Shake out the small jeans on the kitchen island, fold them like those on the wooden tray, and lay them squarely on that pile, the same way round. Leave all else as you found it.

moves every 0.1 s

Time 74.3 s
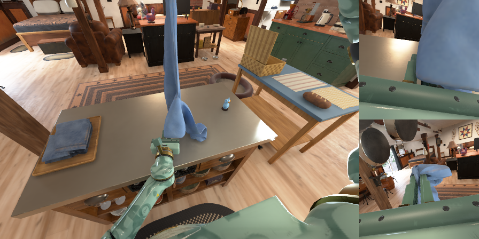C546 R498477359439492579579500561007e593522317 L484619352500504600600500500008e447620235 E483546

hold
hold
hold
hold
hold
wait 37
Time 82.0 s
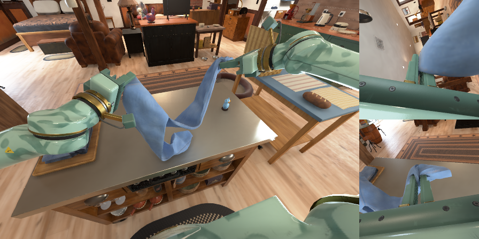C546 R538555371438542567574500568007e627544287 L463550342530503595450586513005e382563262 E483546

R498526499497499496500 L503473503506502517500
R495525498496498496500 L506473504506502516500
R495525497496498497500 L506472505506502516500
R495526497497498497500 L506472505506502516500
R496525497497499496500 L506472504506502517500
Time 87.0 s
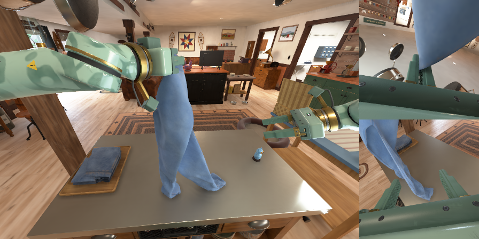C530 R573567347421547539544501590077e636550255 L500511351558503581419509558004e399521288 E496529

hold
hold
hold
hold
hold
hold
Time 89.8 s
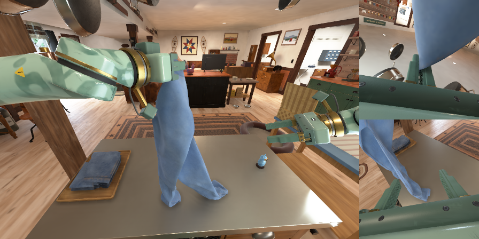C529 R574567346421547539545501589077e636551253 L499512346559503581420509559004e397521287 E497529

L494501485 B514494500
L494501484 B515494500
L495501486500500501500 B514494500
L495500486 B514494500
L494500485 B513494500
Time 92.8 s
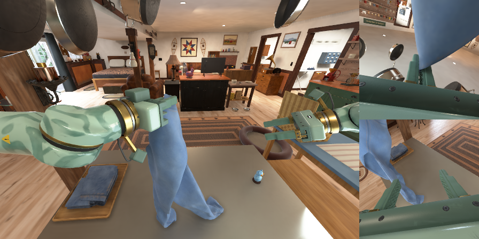C529 R574567349421547539545501589077e635557258 L494533337559504581419509559004e390534288 E497529

R500484500e499487502 L500500499e500490501
R500487499e499489502 Le500492501
R500489499e499492502 Le500493501
R499492499e499496501
R499495500e499499501 L500500500
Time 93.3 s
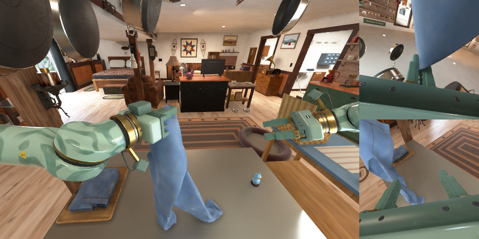C529 R573567350421547540545501589077e634559259 L494539337559504581419508559004e390538289 E497529

Re499501502
L500500499500500499500
L500500499
hold
hold
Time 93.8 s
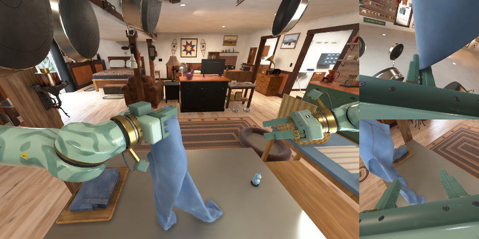C529 R573567350421547540545501589077e634560259 L495539337559504581419509559004e390539289 E497529

hold
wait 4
R494502500501494496500 L501503498501502501500
R489504501502488492500 L503506496501504501500
R486506503502486490500 L503508496500504500500
R486507503501486490500 L503508497500504500500
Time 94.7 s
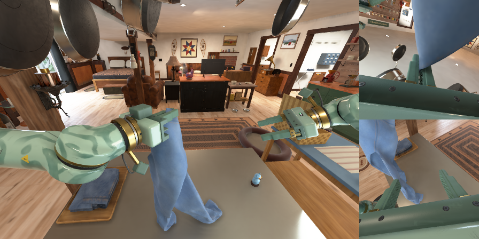C529 R570568350421553530532495595077e631562267 L495541336562504578422509562004e390540289 E497529

R486506502502486491500 L504507496501504500500
R486505502502486491497 L505507495501504501500
R486506502502486490497 L504507495501505501500
R487506503502486490500 L504507495501505500500
R487506503502486491500 L503508496500504500500
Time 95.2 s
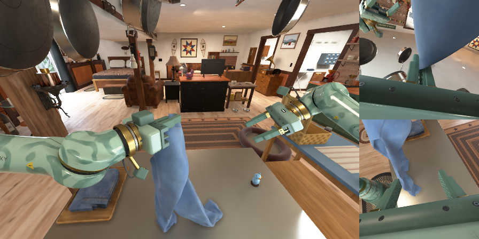C529 R563571352426566511505489599074e623563281 L498545334568503573427507567004e389543288 E497529

R486505503501486491500 L504508496500504500500
R487505502502486490500 L504507495501504501500
R488505502502487490500 L503507495501504501500
R487506502502487491500 L503508495500505500500
R487506503502486491500 L504508495500505500500
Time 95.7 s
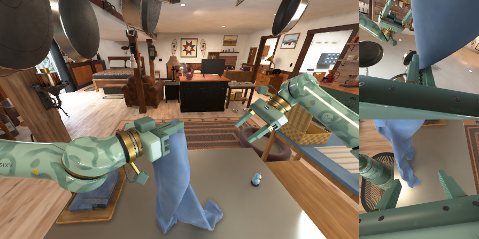C529 R556573353436576497481487597074e613560292 L499548333572504569431506572004e388546288 E497529

R487506503502486491500 L504507496501504500500
R488505503502486491500 L504507496501504500500
R488505503502486491500 L504508495500505500500
R488505504502486490500 L504507495500505501500
R488505504502486490500 L504507495501504501500
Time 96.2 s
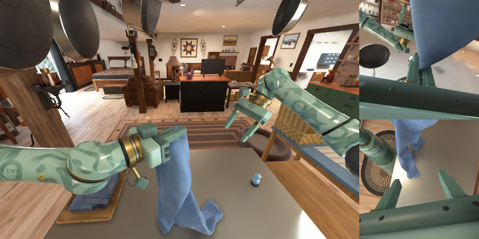C529 R549575356453587484452490587074e602555302 L502552330578504562437506578004e387548288 E497529

R488505503502486491497 L504508496501504500500
R488505503502487491500 L504508496500504500500
R489505504502487491500 L504507495501504500500
R488505505502486490500 L504507495501504500500
R487505504502485491500e475482510 L503508495500504500500
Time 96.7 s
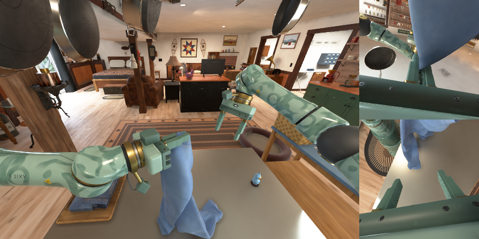C529 R543578358474594477430498571071e589550308 L504556329582503557443504582004e388552288 E497529

R481504501504486493500e480483507 L502507496500504500500
R476504499505486496497e483489505 L503506496501504501500
R472504498506485497500 L503505496501504501500
R472505498506485497500 L503506496500503500500
R472505499505486497500 L502506497500503500500
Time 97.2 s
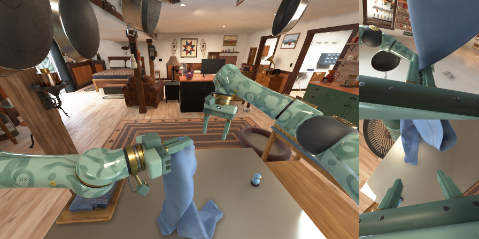C529 R531579358488597480413499550068e578547312 L505559327585504552448504585004e387554288 E497529

R472505499505486497500 L503506496500503500500
R472504498505485497500 L503506496501503500500
R474504498505486498497 L503505496501503500500
R483503499504491499500
L501502499
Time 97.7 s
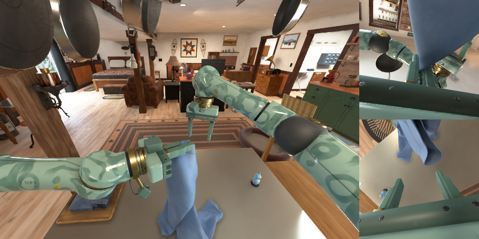C529 R519581358496599486404501529065e568548314 L507561326588504548452503588004e388556288 E497529

hold
L501501499
hold
hold
hold
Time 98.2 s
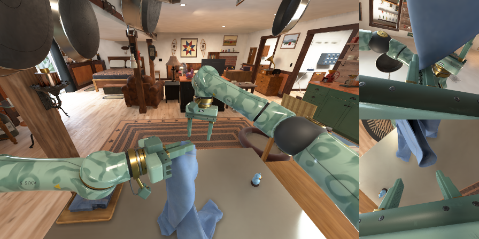C529 R518581358496599487404500528065e568548314 L507561326588504548452503588004e388556288 E497529

R500501499
L501500499
hold
hold
L500500499
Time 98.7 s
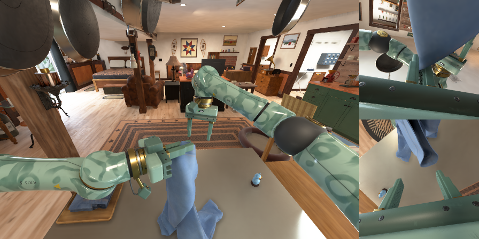C529 R518581358496599487404500528065e568548314 L507561325588504548452503588004e388556288 E497529

hold
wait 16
R495504497499497500504
R490507495499495500508
R487509494499494500500
R487509494499494500504
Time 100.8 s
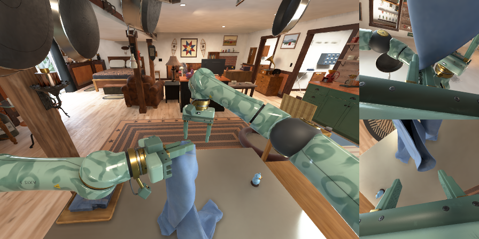C529 R515583356497599485403500522073e565549314 L507561325588504548452503588004e388556288 E497529

R488509495498493500500
R489509495498494501500
R493512495499496501500
R497515496
R500517497
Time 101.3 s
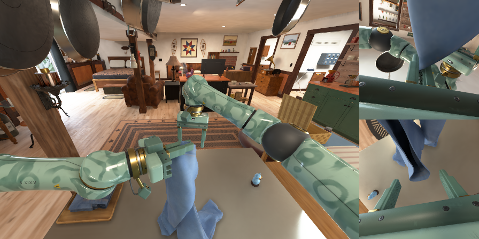C529 R510589354498598483401500514077e562553314 L507561325588504548452503588004e388556288 E497529

R501517498
R500517498
R500517497
R500517497
R500515498
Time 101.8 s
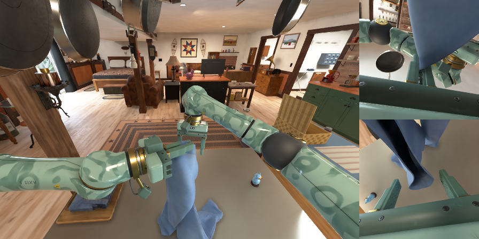C529 R510597353498598483401500514077e563560313 L507561325588504548452503588004e388556288 E497529

R500510499
hold
R500501499
hold
R500501499500500500460
R500501499500500500460
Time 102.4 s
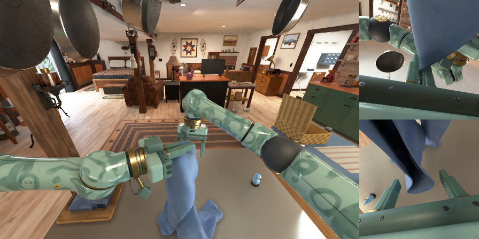C529 R510599353498598483401500514070e563561313 L507561325588504548452503588004e388556288 E497529

R500501500500500500463
hold
hold
hold
R500501499500500500490
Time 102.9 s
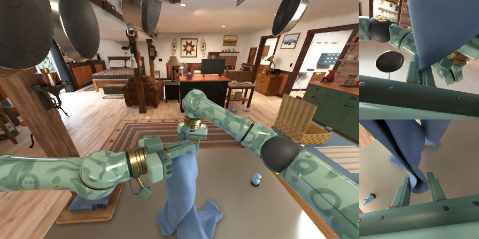C529 R510600353498598483401500514023e563561313 L507561325588504548452503588004e388556288 E497529

R500501499500500500490
R500501499500500500490
R500501499500500500490
R500501500500500500494
R500501500500500500494
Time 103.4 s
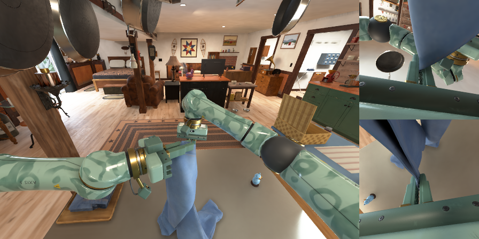C529 R510600353498598483401500514005e563561313 L507561325588504548452503588004e388556288 E497529

R500500499500500500495
hold
hold
R500501500
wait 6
Le500505499
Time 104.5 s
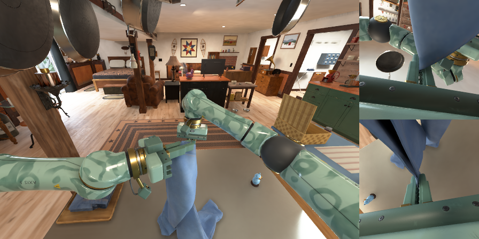C529 R510599353498598483401500514004e563561313 L507561325588504548452503588004e388556288 E497529

Le499518497
Le501527496
L500500500e503528496
Le504529495
Le506531494
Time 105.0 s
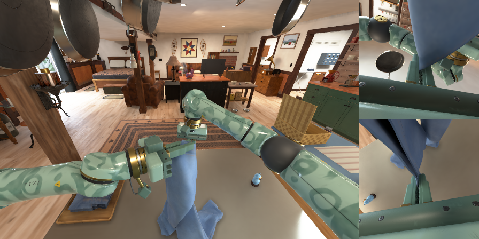C529 R510600353498598483401500514004e563561313 L507561326588504548452503588004e389570286 E497529

L500500499501500499500e509532494
Le511534493
Le515535493
L500500500e514529493
Le509514497
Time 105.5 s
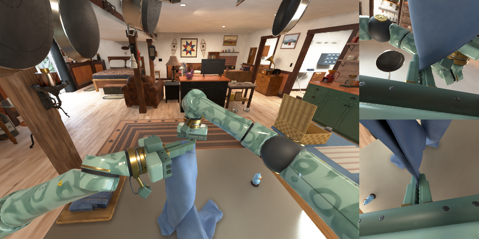C529 R510599353498598483401500514004e563561313 L507561325588504547452503588004e395588281 E497529

hold
hold
hold
hold
R504490504503500505500 L504495500500498500500
R507479508506501510500 L509490500501496500500
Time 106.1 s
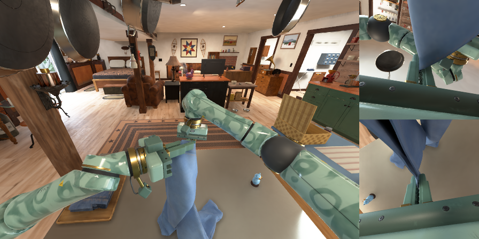C529 R511598354496599484401498514004e565561313 L508561326587504548451503587004e397590281 E497529

R510474510507501513500 L512488501502496500500
R510475510507500513500 L513489501501496500500
R509474510506500513500 L511489501501495500500
R508474510506501513500 L510489501501495499500
R508474510507501513500 L510489501501496499500
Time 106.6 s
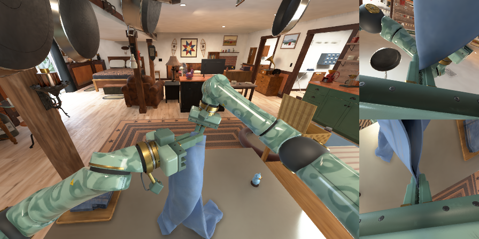C529 R515584359472596496405473514004e575561312 L513554327583502555444502583004e407592287 E497529

R509473510507500513500 L511489501501496500500
R509473510506500513500 L512488501502495500500
R509473510506500513500 L511488501501495500500
R509473510507501513500 L511489501501495500500
R508472510507501513500 L511489501501496500500
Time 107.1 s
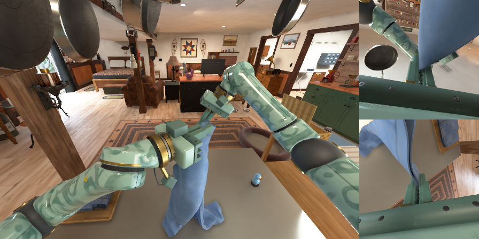C529 R520570365451587507414450510004e582561310 L519548328578501562438500578004e418591292 E497529

R508473509507501513500 L511489501501496500500e525496510
R508472509506500513500 L511489501501495500500e525496509
R507472507505501514500 L511486501501495499500e525493510
R506469506504502514500 L511482501502496498500e526488510
R505470504504502514500 L511481501502496499500
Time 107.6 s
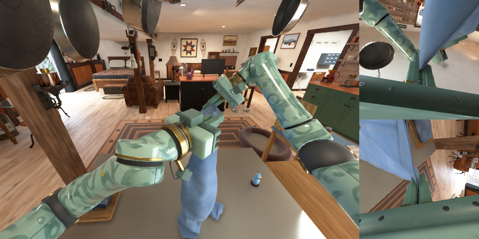C529 R523554370432571516428430506004e585561309 L525540329573499568432499573004e430588297 E497529

R504469504504502514500 L511481500502496499500
R504470504504502515500 L511480501501496498500
R504470504504502514500 L511481501501496498500
R504469504503502514500 L511481501502496499500
R504468504503502515500 L511481500502496499500
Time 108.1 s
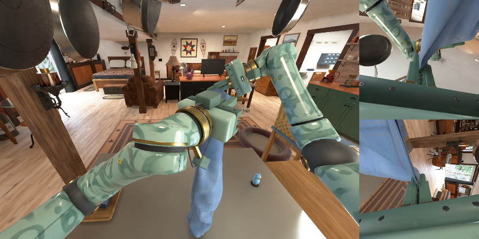C529 R526538372417551522448415503004e586560309 L531529330568495573427499568004e442582301 E497529

R505469504504502515500 L511481501501496498500
R505469504504502514500 L512481501501496498500
R505469504504502514500 L512481500502496499500e525485502
R505471504503502513500 L510482500502496499500
R503482502502501509500 L506489500
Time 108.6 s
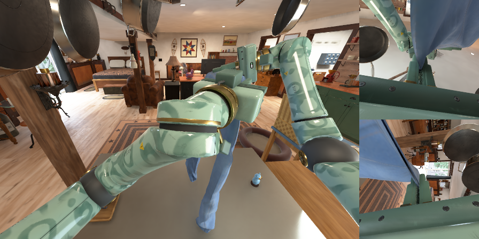C529 R528523375408530527469405499004e585559309 L537520331563492577423499563004e453575302 E497529

hold
L499501498
hold
hold
E496502
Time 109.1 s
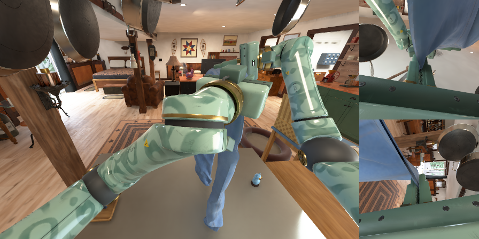C529 R528520375407524528474403498004e585560309 L538518331562491578422499562004e454574302 E497529

E477509
E449520
E423529
E415532
E432525
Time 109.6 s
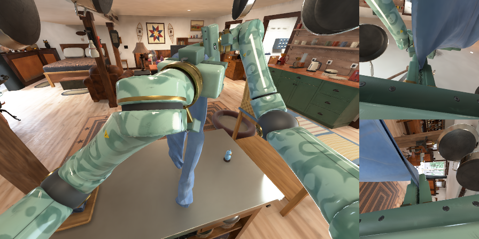C535 R491518378403524504475403491004e562558329 L511516338540491591409499540004e438573288 E482534

hold
hold
hold
hold
hold
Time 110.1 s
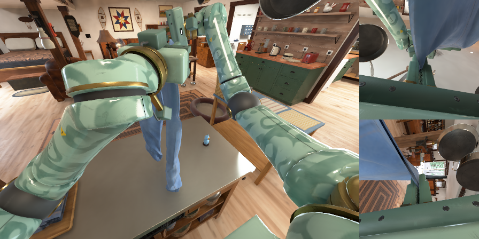C538 R470517376404524490477403488004e548557337 L496515338527491596404499527004e430572279 E474537

hold
hold
hold
hold
hold
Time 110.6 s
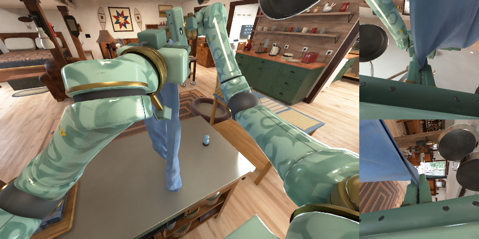C538 R470517376404524490477403488004e548557337 L496515338527491596404499527004e430572279 E474537

hold
hold
hold
hold
hold
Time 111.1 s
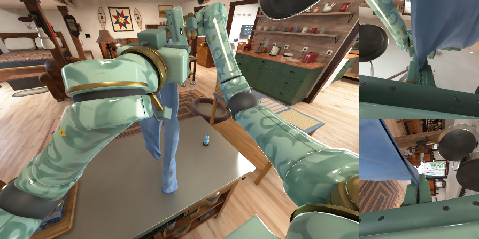C538 R470517376404524490477403488004e548557337 L496515338527491596404499527004e430572279 E474537

hold
hold
hold
hold
hold
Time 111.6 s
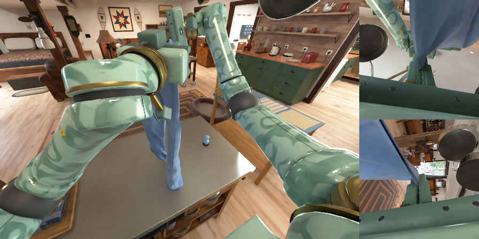C538 R470517376404524490477403488004e548557337 L496515338527491596404499527004e430572279 E474537

hold
hold
hold
hold
hold
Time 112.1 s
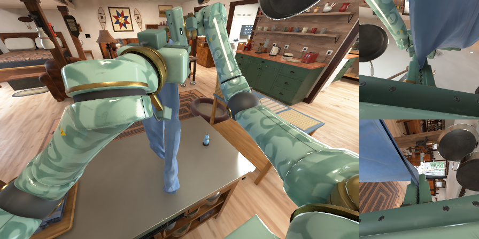C538 R470517376404524490477403488004e548557337 L496515338527491596404499527004e430572279 E474537

hold
hold
hold
hold
hold
